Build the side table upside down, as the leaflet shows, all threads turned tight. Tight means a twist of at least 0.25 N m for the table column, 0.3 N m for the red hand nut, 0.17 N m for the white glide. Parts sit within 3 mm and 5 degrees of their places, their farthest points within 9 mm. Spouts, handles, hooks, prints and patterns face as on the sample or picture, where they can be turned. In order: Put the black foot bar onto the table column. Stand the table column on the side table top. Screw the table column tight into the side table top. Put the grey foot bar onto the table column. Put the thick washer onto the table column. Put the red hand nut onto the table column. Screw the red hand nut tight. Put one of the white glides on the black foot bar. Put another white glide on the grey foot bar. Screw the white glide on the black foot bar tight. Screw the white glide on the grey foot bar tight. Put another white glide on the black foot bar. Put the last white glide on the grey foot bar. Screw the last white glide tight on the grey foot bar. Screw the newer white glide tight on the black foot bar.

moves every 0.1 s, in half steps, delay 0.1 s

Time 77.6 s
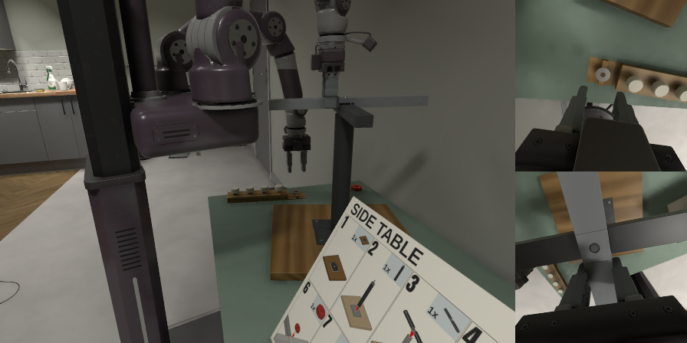C519 R545526449500600500493500400034e507420417 L533595529500600500400500494042e509473517

R500496500
R499496503
R498496501
R499498498
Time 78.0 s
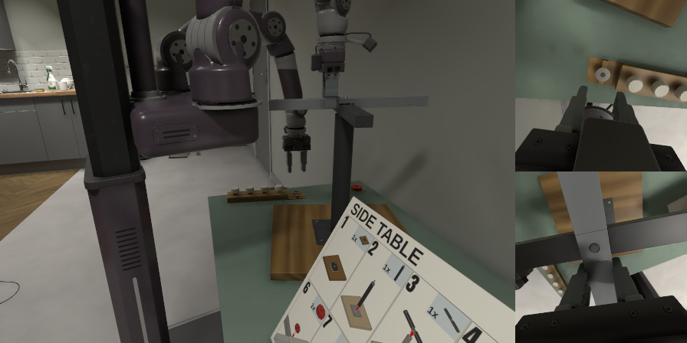C519 R545526450500600500493500400034e507420417 L533595529500600500400500494042e509473517

R498502496
R497506497
R497506499
R499508498
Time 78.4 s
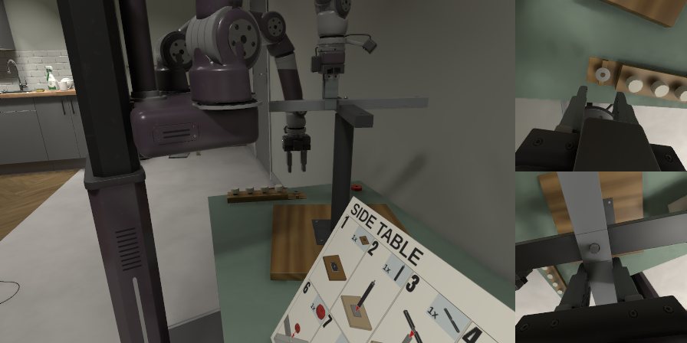C519 R545527449500600500493500400034e508421418 L533595529500600500400500494042e509473517

R499508498
R497508499
R497504499
hold
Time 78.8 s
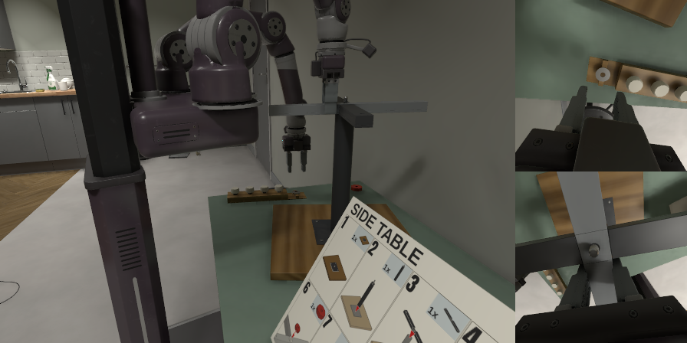C519 R545530449500600500493500400034e509422419 L533595529500600500400500494042e509473517

hold
R499500498
hold
L499502498
L498512496
L498528495
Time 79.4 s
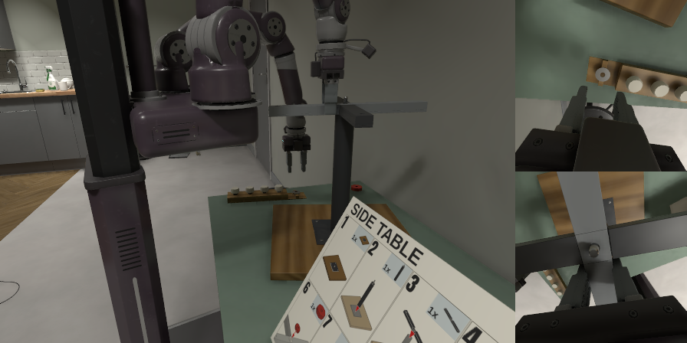C519 R545530449501600500493500400034e509422419 L533595528500600500400500494042e510474517

L495550493
L496562495
L497564497
L499556498
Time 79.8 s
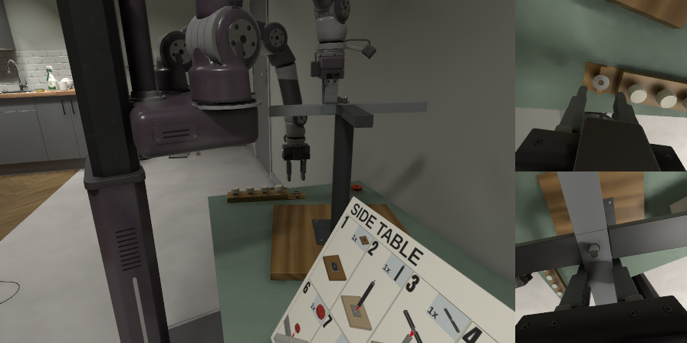C519 R545530449501600500493500400034e509422419 L533607528500600499400500494042e511486517

L499542498
L499528498
L497516499
L497506499
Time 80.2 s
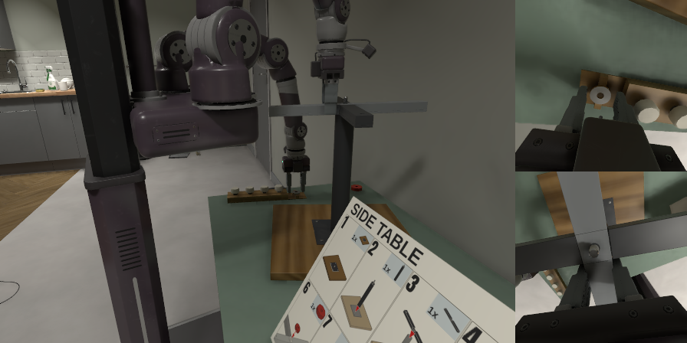C519 R545530449501600500493500400034e509422419 L533615528500600499400500494042e511492517

hold
hold
L500498500502500499484
hold
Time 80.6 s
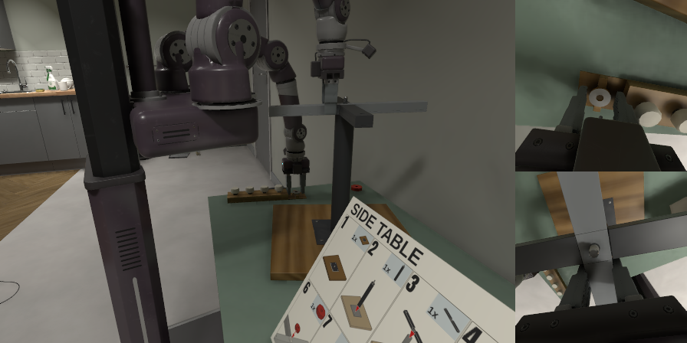C519 R545530449501600500493500400034e509422419 L532616528500600500400500494042e511493517

L499498498500500500500
hold
hold
hold
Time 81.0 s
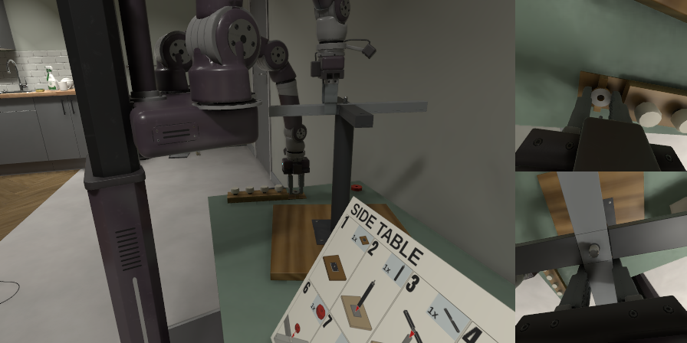C519 R545530449501600500493500400034e509422419 L532616527500600500400500494029e511493517

R499496498
hold
hold
R497496499501500497500
R497496499501500497522
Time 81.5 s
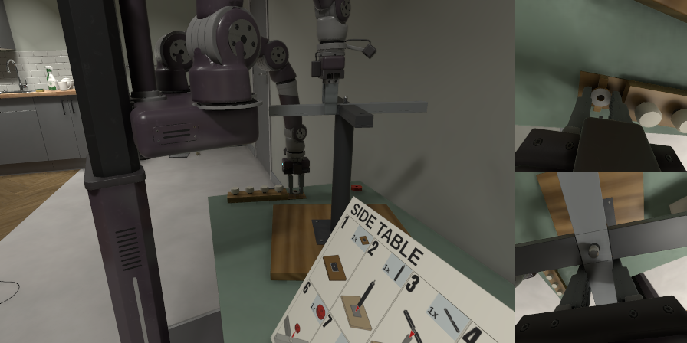C519 R545530449501600500493500400034e509422419 L532616527500600500400500494029e511493517

R499498498500500500500 L499490498
R499500498 L500474500
R497494499501500502500 L499446498
R497480499 L498414496
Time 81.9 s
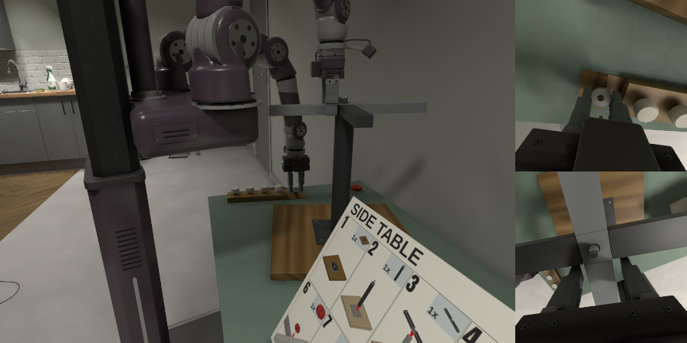C519 R545529449500600500493500400056e509422418 L533610527501600500400501494029e511487517

R499458498501500502500 L500390489501504502500
R499434498501500502487 L497376479499508503500
R512428493 L496370467498512501500
R533442481 L497370458498514501500
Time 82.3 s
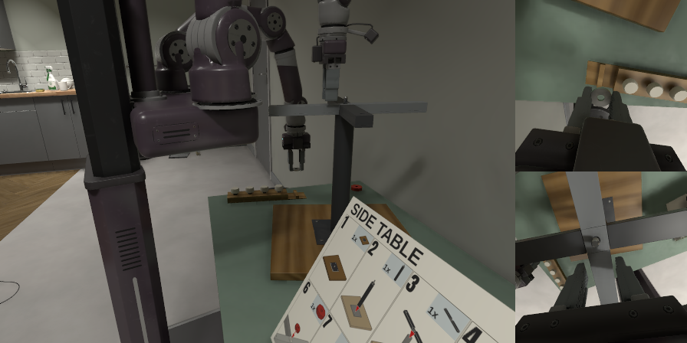C519 R546517449499600501493501400043e504418414 L532585524501600500400501499029e508464512

R552468470 L495376450499518503500
R567492464 L496378443499520503500
R563504465 L496378436499524503500
R549506472 L494382433499526503500
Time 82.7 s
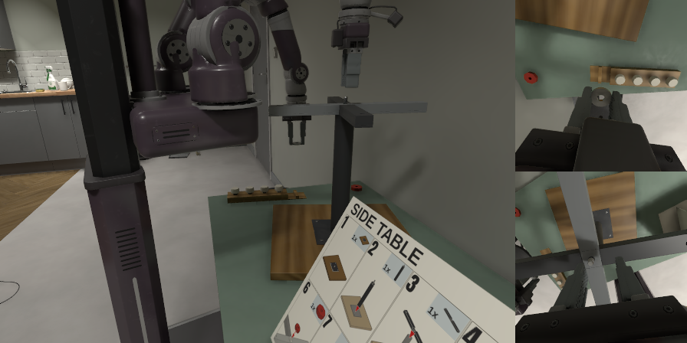C519 R558514442498600501493501400043e510419412 L531560512501600501401500513029e499442501

R531504480 L493382429498528501500
R517504488 L491382425498530501500
R507502495 L491386425498532501500
L493388424499532503500
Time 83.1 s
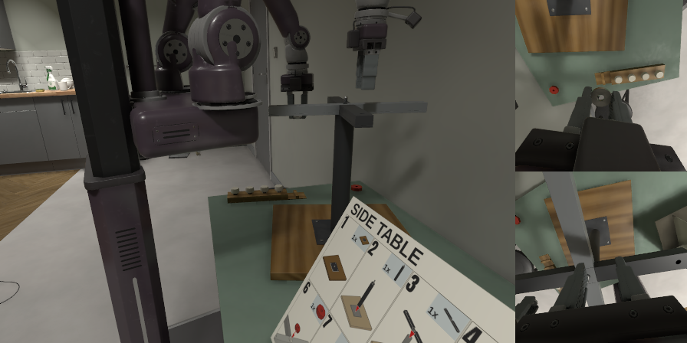C519 R563515439499600501493500400043e513420412 L530535497501600501406501534029e484425490

L493398429497530503500
L494410437496526502500
L494426448498522501500
L496446460498516501500
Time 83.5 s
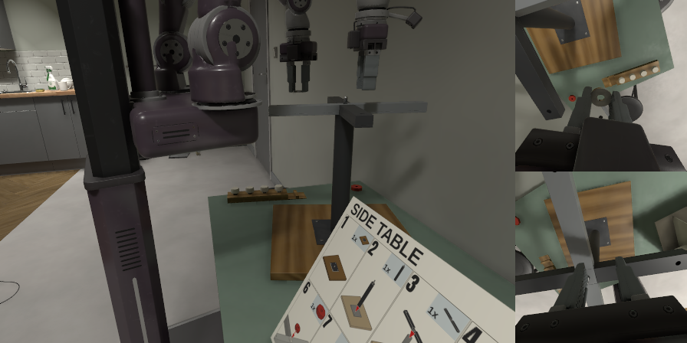C519 R563515439499600500493500400043e513420413 L529518485501600500413500550029e475419484

L497464473498512501500
L498476486
L497488493500504500500
hold
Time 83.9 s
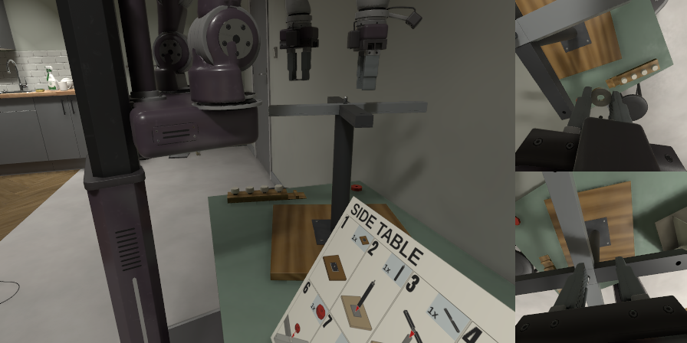C519 R563515439499600500493500400043e513420413 L528511480500600500417500556029e470417482

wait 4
L498498501
hold
hold
hold
B500501496
B502502485
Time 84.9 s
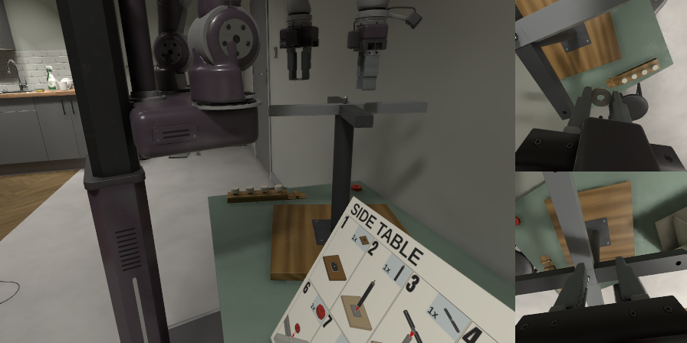C519 R563515439499600500493500400043e513420412 L529511480500600500418500557029e470417482

B504504471
R498498501 L498500501 B506505457
B507507445
B508508435
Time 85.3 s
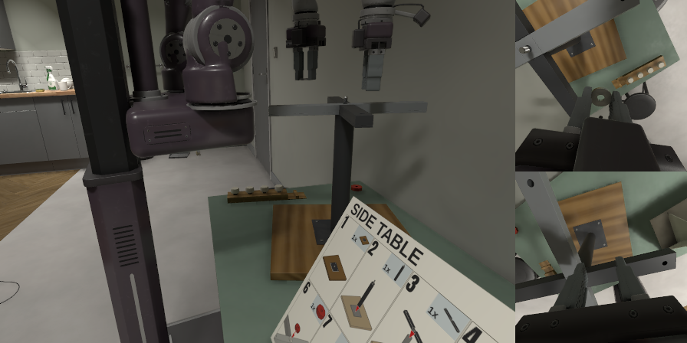C519 R564515428499600501481500402043e511420408 L535511474500600500425500566029e477417483

B509509429
B509509426
B509510425
B509509429
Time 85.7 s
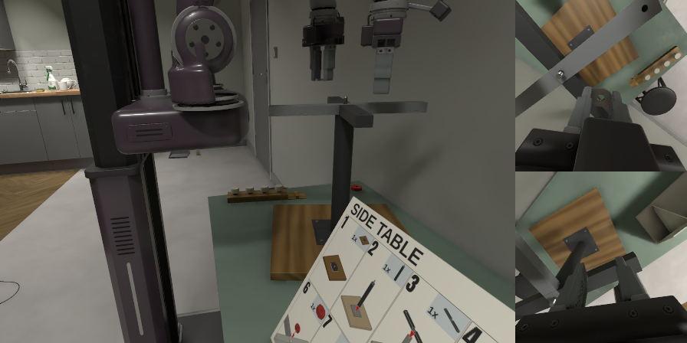C519 R562515409499600501460500408043e506420401 L543511460500600500441500581029e489417481

B508508436
B507507445
B505506456
B504504471
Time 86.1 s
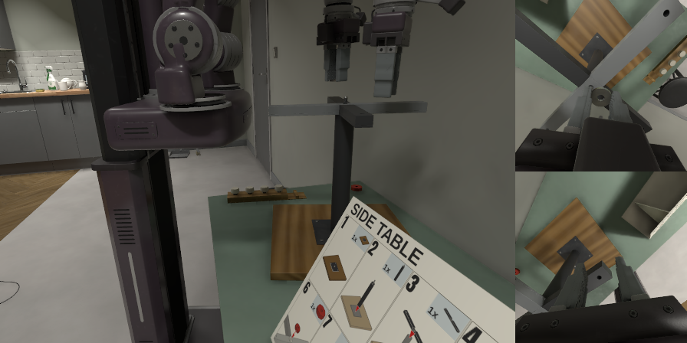C519 R558515395499600501446500416043e501420397 L548511449500600500455500589029e498417478

B502502485
hold
hold
R511502500 L498508501 B500500500
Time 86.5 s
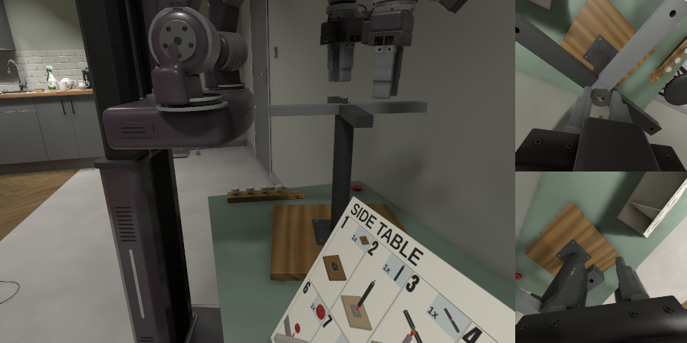C519 R557515393499600501443500418043e500420396 L548511447500600500458500591029e499417478

R524508500499500498500 L498520501
R533512501 L499530503500498500500
R535512500 L499528503
R526508499 L496520502
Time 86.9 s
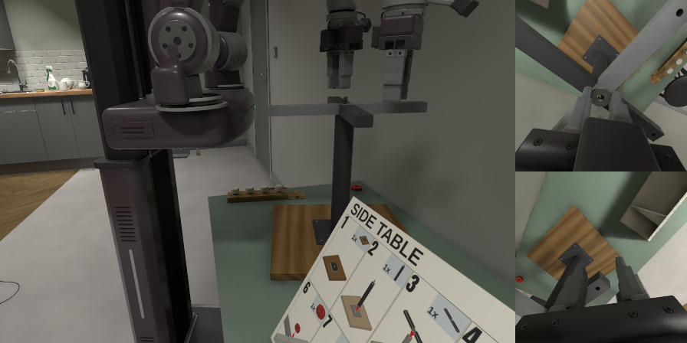C519 R564517393500600501443500418043e506422396 L548517447500600500457500590029e502418476

R513504501 L496512502
hold
R501498502
hold
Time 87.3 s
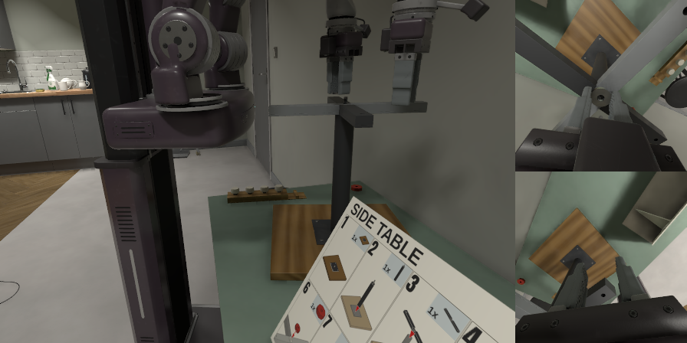C519 R566518393500600501443500418043e508423396 L548518447500600500457500590029e502419476

hold
hold
L501500502
L506500504
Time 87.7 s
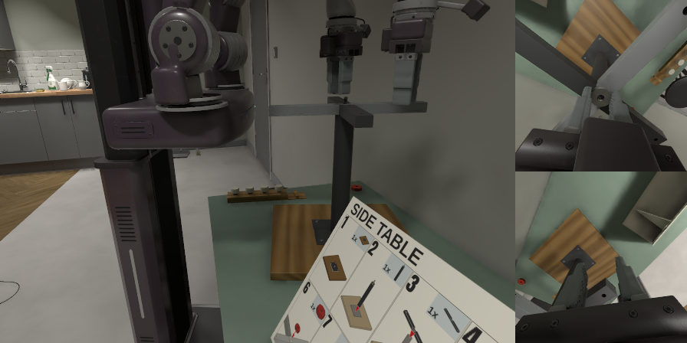C519 R566518393500600501443501418043e508423396 L548519447500600500457500590029e502419476

L509498505
L510498507
L509498505
L511500504
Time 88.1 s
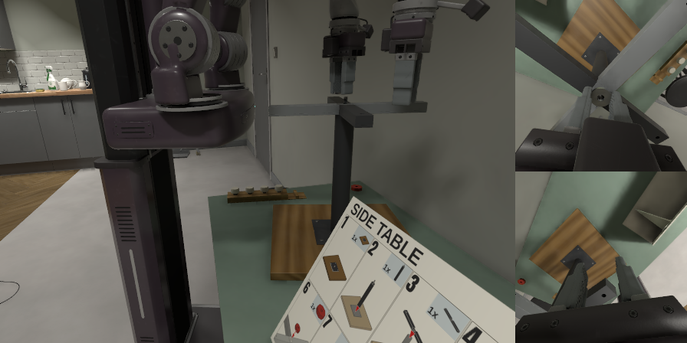C519 R566518393500600501443501418043e508423396 L550519448500600500457500590029e503419476

L511500504
L509500505
L506500504
L503502503
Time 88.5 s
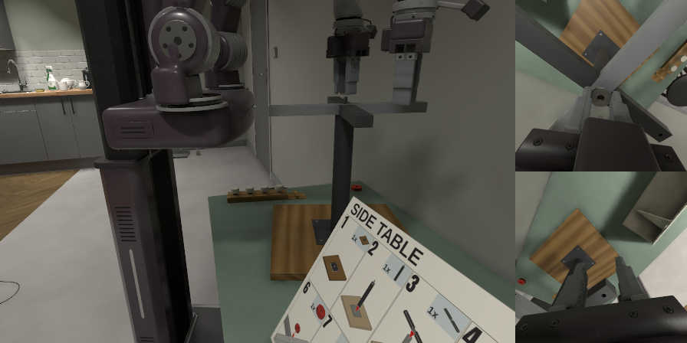C519 R566518393500600501443501418043e508423396 L553519449500600500457500590029e505420476

L501506502
L498508501
L498510501
L498510501
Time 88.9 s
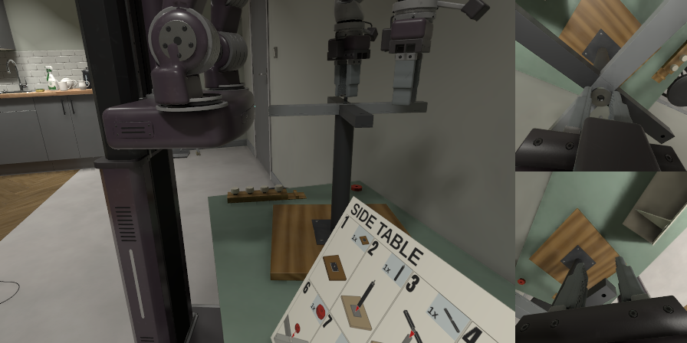C519 R566518393500600501443501418043e508423396 L553521449500600500457500590029e506420475

L498510501
L498510501
L498510501
L496510502
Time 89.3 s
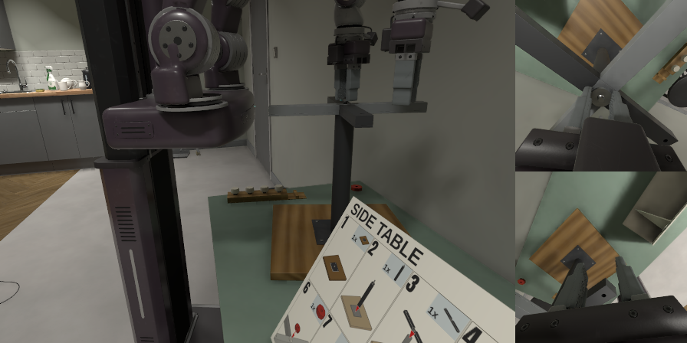C519 R566518393500600501443501418043e508423396 L553523449500600500457500590029e508421475

L496510502
L498510501
L498506501
L498498501
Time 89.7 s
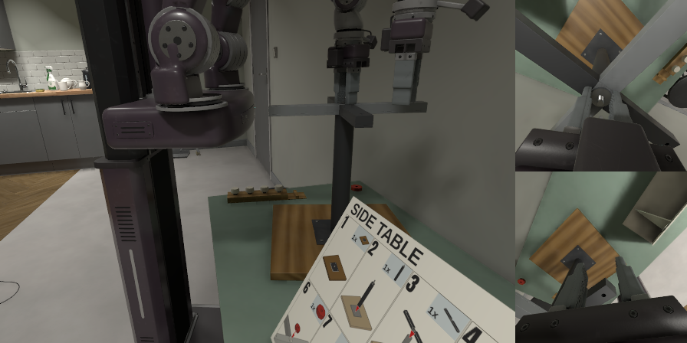C519 R566518393500600501443501418043e508423396 L553525449500600500457500590029e508422474

hold
hold
hold
hold
hold
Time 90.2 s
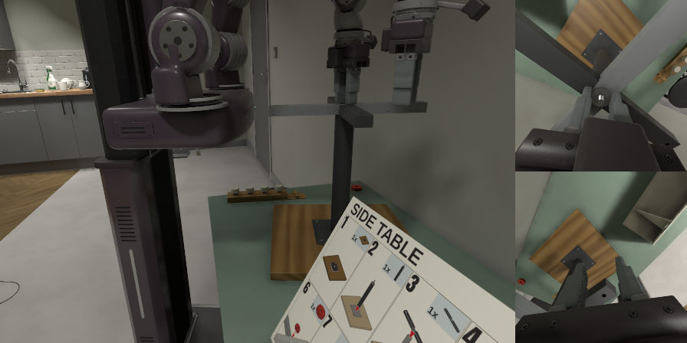C519 R566518393500600501443501418043e508423396 L553525449500600500457500590029e508422474

hold
hold
L498498501500500500518
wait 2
L498488501
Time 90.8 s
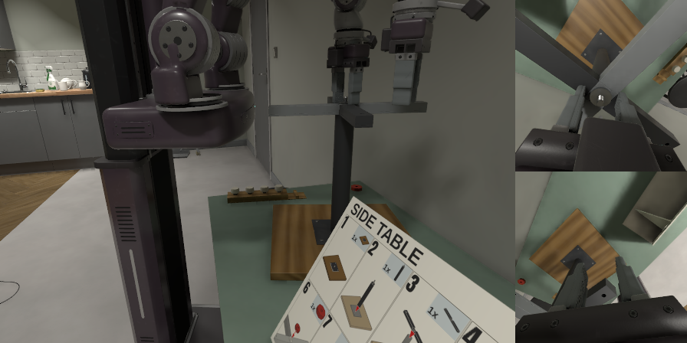C519 R566518393500600501443501418043e508423396 L553525449500600500457500590047e508422474

L498472501
L502460504500494500500
L508456508500484500500
L525472522500460500500
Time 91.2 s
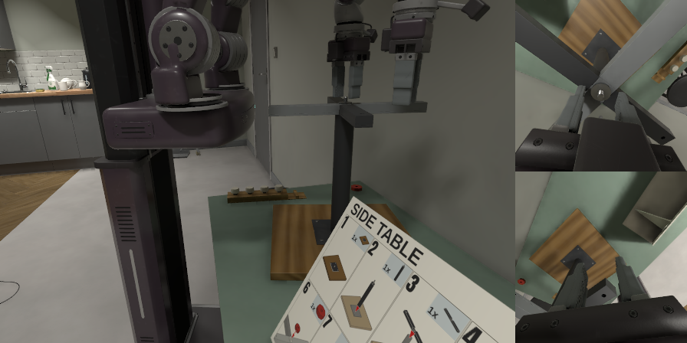C519 R566518393500600501443501418043e508423396 L554519449500600500454500589047e505419476

L544498540500432500509
L561516554500408500500
L567522562500394500500
L564528566500390500500
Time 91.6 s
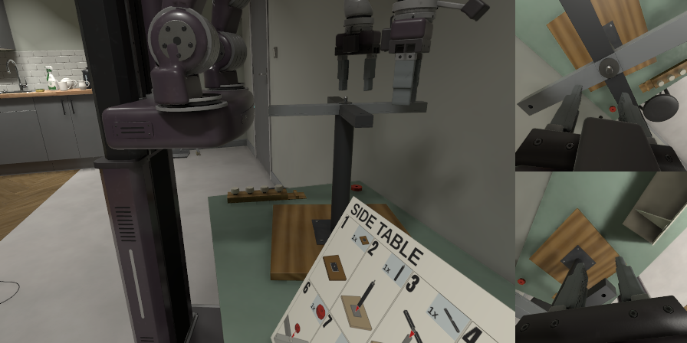C519 R566518393500600501443501418043e508424396 L564519458500600500415500553056e513422479

L559536568500388500500
L553546571500388500500
L549554570502386499500
L545560572502388499500
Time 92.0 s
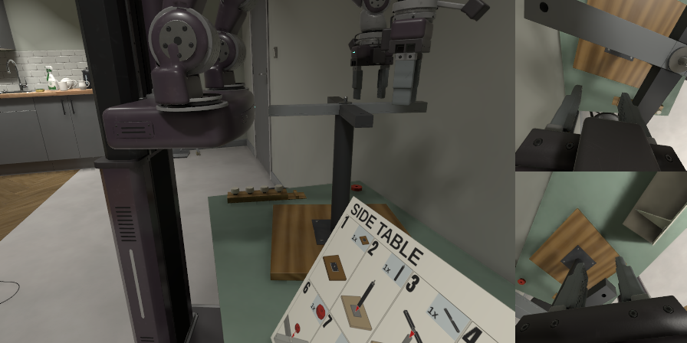C519 R566518393500600501443501418043e508423396 L577527472499600499404499473056e525429483

L545564572502386499500
L542564571501388497500
L541566574501386497500
L535570574499388498500
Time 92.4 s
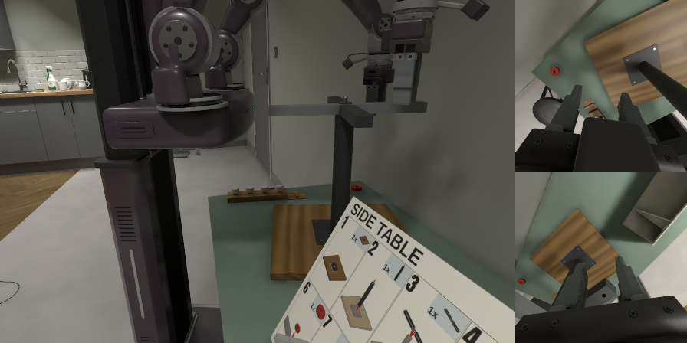C519 R566518393500600501443501418043e508423396 L587540487500600500455500411056e536440490

L528578577499386498500
L509588579502390499500
L490598581502392499500
L469602577501400497500
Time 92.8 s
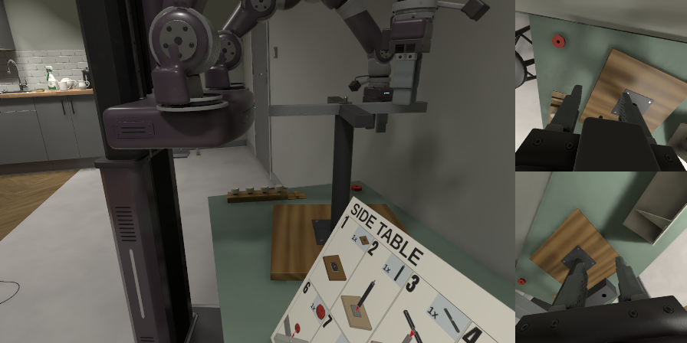C519 R566518393500600501443501418043e508423396 L591558503499600500535500406056e544453500

L454602573501410497500
L449592562500426500500
L451580552500438500500
L462560539501452497500
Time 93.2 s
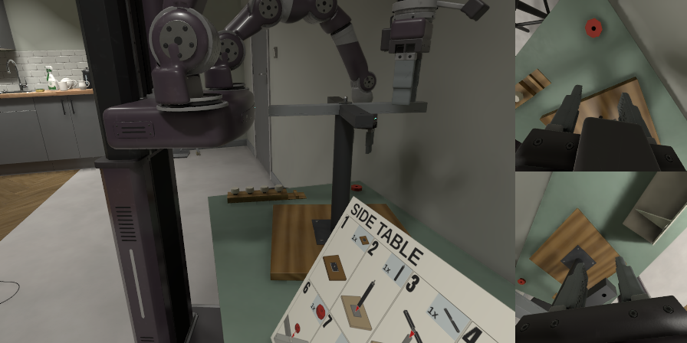C519 R566518393500600501443501418043e508423396 L583578518499600499583500444056e546464510

L470544526502466499500
L479528516502478499500
L489514509502488499500
L493504503
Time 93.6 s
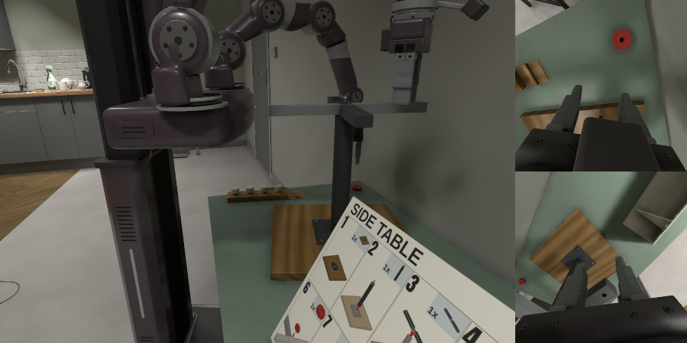C519 R566518393500600500443500418043e508423396 L578587523500600500593500464056e546469513

hold
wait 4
L499498498
hold
L499498498
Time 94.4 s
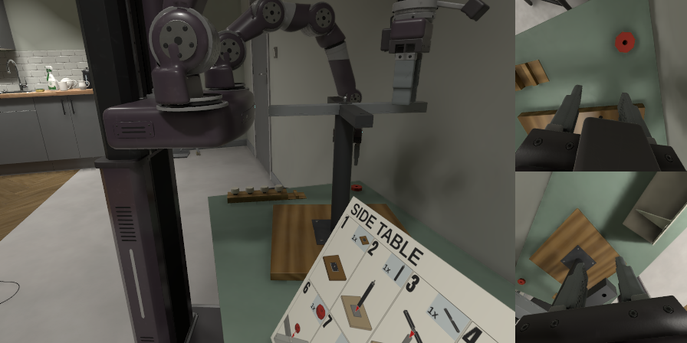C519 R566518393500600500443500418043e508423396 L577588523500600500594500465056e546469513

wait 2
R497500499 L499500498
R497512499e502514499 L499510498e503514501
R497528499e502532499 L498528501e503530501
R497540499e502544499 L497540499e501542502
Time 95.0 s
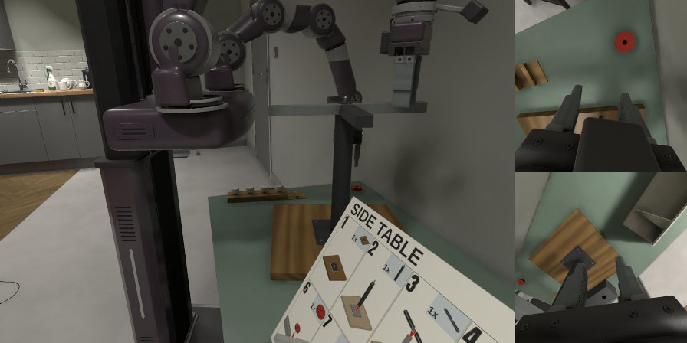C519 R566520393500600500443500418043e508424396 L578590523500600500594500465056e546470513

R499542498e502544499 L497540499e500544500
R497534499e500538500 L499530498e500534500
R497516499 L498516501e500520500
hold
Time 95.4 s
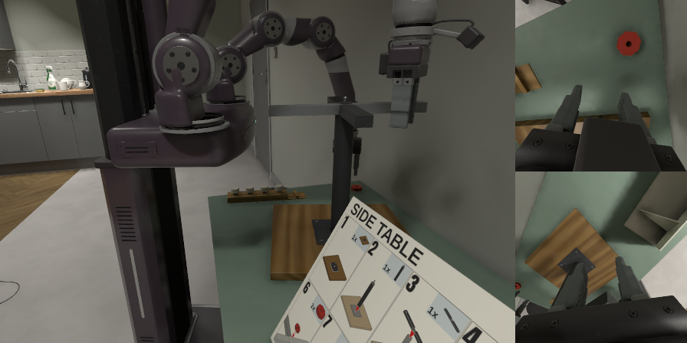C519 R566528393500600500443500418043e508434396 L577598523500600500594500465056e546479513

hold
hold
hold
L508496508500498500500
L520494520500496500500
